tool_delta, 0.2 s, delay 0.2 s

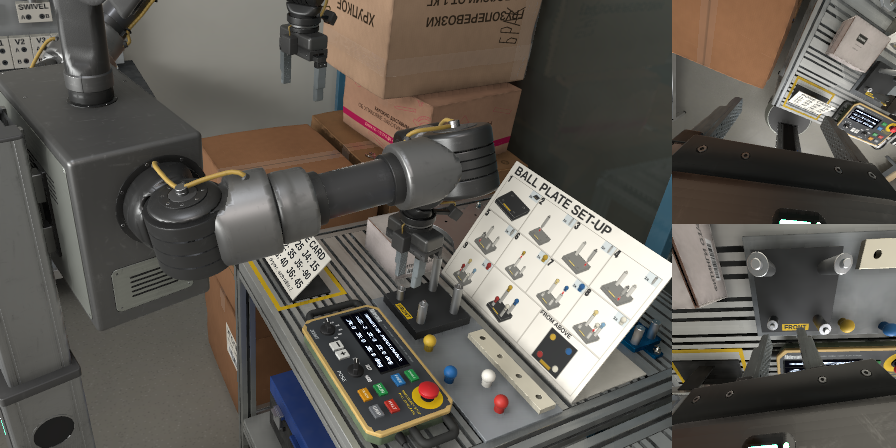R 192 760 1033, 0 100 1, 60 0 -80, 36. L -44 486 1325, 0 100 0, 61 0 -79, 110. Base. Camera 862, 3 53 85, 100 -6 0

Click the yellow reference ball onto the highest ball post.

R478570487500500467506 L500501500 B500500500
